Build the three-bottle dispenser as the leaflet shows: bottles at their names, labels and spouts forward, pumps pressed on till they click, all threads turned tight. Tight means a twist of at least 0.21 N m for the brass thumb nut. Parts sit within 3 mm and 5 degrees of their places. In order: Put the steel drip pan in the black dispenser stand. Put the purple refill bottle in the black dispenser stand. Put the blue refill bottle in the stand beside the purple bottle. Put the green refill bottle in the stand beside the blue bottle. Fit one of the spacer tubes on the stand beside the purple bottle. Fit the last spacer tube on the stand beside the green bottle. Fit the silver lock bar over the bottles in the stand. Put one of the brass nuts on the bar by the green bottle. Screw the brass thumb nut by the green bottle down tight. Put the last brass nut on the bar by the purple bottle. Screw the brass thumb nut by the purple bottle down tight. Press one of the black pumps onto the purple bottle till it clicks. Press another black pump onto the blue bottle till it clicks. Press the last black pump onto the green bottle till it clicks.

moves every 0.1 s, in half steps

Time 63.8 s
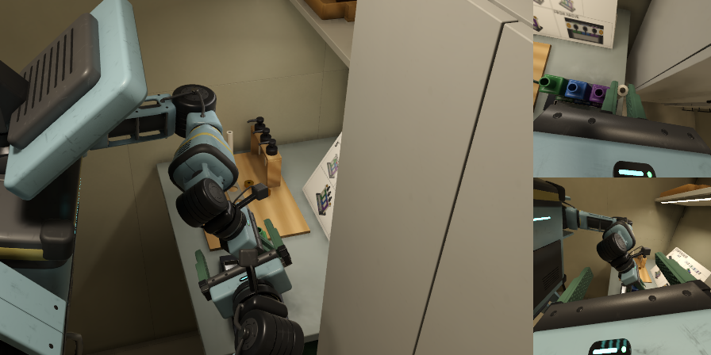C537 R491669429474507596590466527110e468717334 L509718469564576514522500402016e462674537

R500500500 L500500500
hold
hold
hold
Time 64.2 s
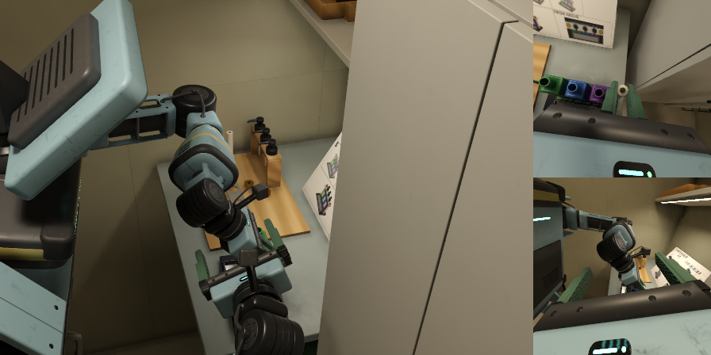C537 R491669429474507596590466527110e468717334 L509718469564576514522500402016e462674537

hold
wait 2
L497502499
hold
L499502498
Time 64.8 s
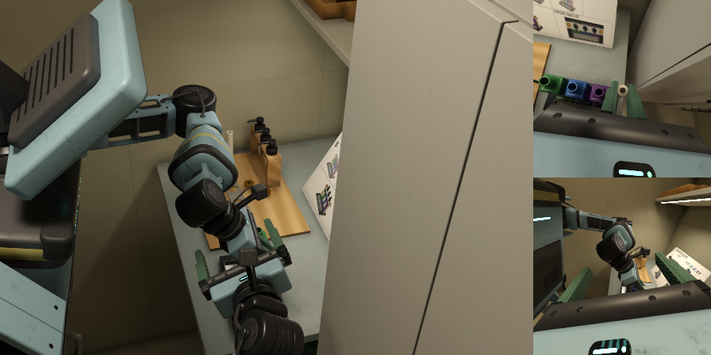C537 R491669429474507596590466527110e468717334 L509718469564576514522500402016e462674537

L502502499
L502502499
L502500499
L502500499
hold
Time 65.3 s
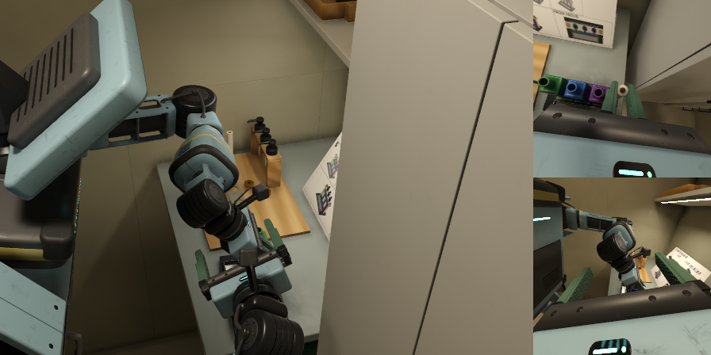C537 R491669429474507596590466527110e468717334 L510718468564576514522500402016e462674536

L501500502
hold
L499500503
hold
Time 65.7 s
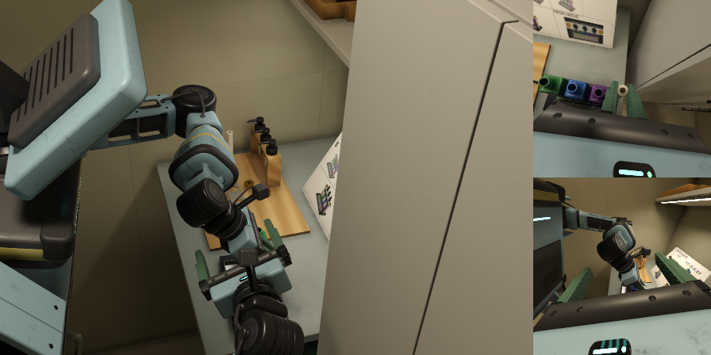C537 R491669429474507596590466527110e468717334 L509718469564576514522500402016e462674537

L499502503
L498502501
hold
hold
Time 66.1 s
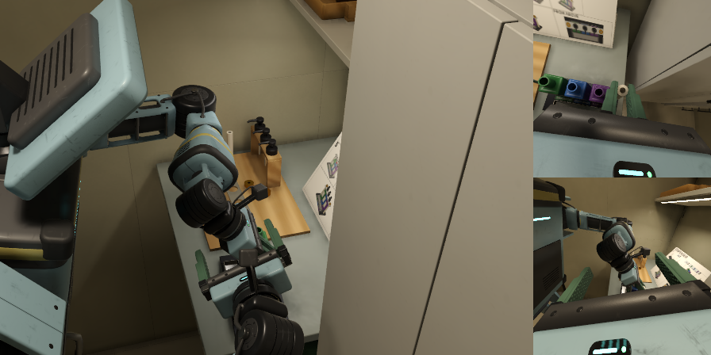C537 R491669429474507596590466527110e468717334 L509718469564576514522500402016e462674537

L499500498
hold
L499500498
L501500497
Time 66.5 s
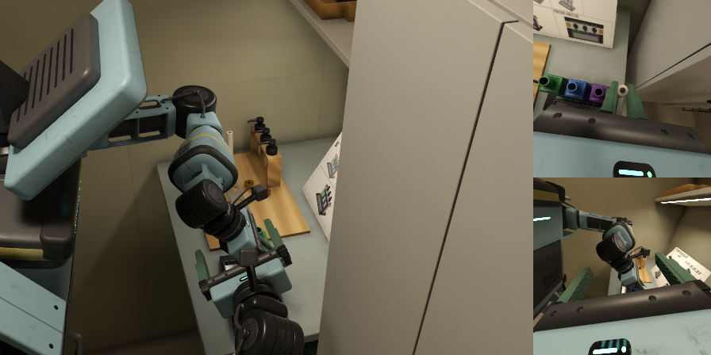C537 R491669429474507596590466527110e468717334 L509718468564576514522500402016e462674536

hold
L502500499
L503500501
hold
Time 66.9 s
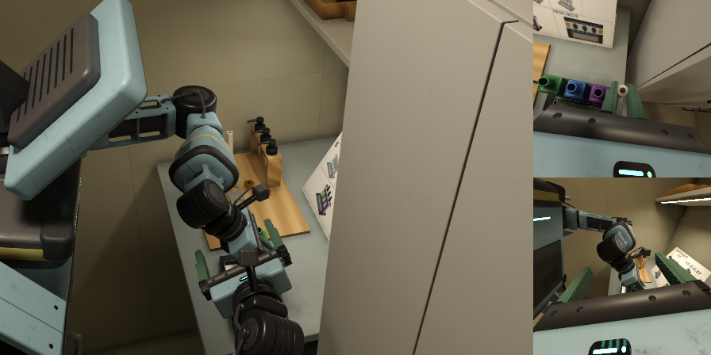C537 R491669429474507596590466527110e468717334 L510718468564576514522500402016e462674536

L501500504
hold
hold
L499500503
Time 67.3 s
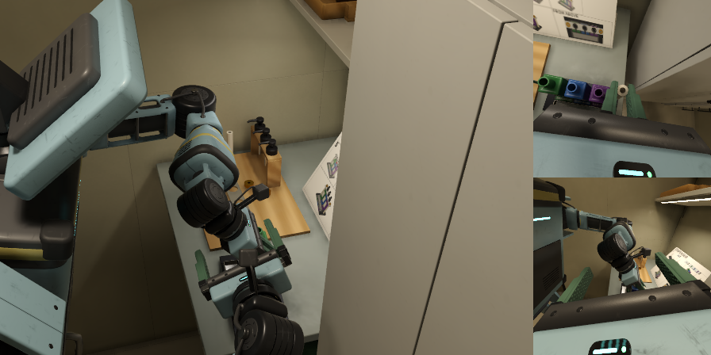C537 R491669429474507596590466527110e468717334 L510718469563576514522500402016e462674537

hold
L496500501
hold
L500502500
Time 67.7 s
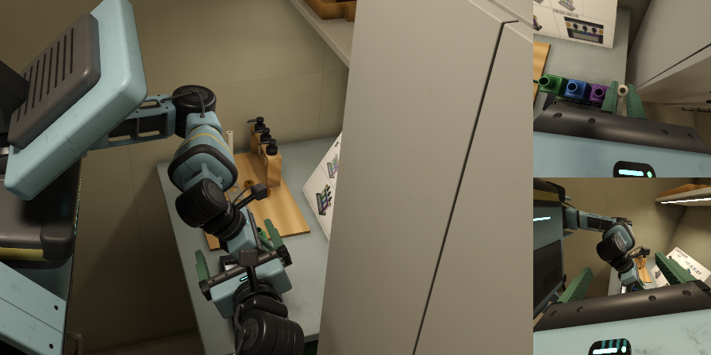C537 R491669429474507596590466527110e468717334 L509718469564576514522500402016e462675537

L502502499
L502502499
L500502500
L500502500
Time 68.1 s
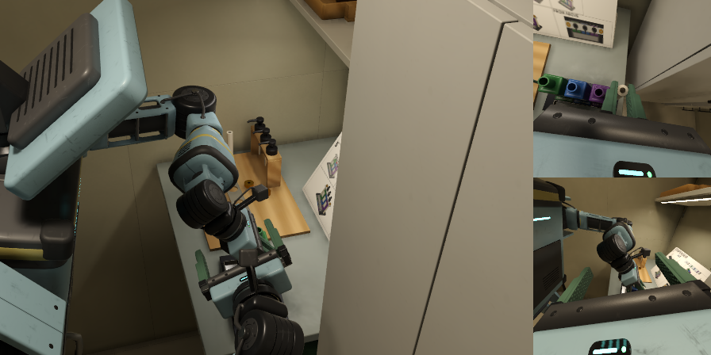C537 R491669429474507596590466527110e468717334 L509719469564576514522500402016e462675537

hold
hold
L500508500
L500518500
L500534500
